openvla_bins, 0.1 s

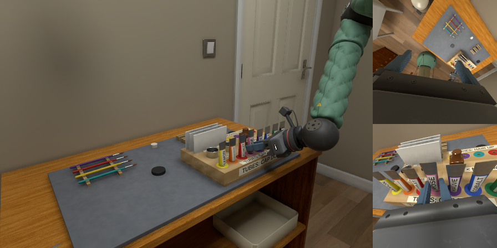R 215 74 783, -67 22 71, 66 -25 70, 22. L -311 -366 441, 3 95 31, 45 -29 84, 110. Camera 403, -3 -95 -31

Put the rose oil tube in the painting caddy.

128 129 128 128 128 128 45 128 128 128 128 128 128 255
